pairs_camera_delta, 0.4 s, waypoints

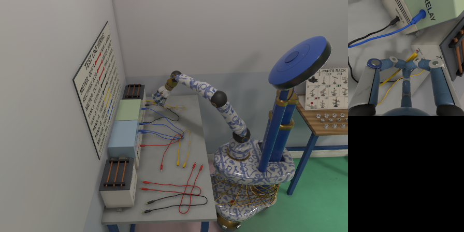R -118 -90 1706, -53 64 56, -37 -77 52, 0, tips 0 -9 133, 5 3 130, -7 6 133. Base. Camera 1134, -3 -78 -63

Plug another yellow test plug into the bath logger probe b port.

position x=+7 y=+43 z=-78 rotation rx=-0.3 ry=-3.7 rz=+0.2 grip=-1 thumb thumb_x=+0 thumb_y=+10 thumb_z=-8 index index_x=-10 index_y=-5 index_z=-8 middle middle_x=+14 middle_y=-9 middle_z=-12 | base forward=+0 left=+0 turn_left=+0.0
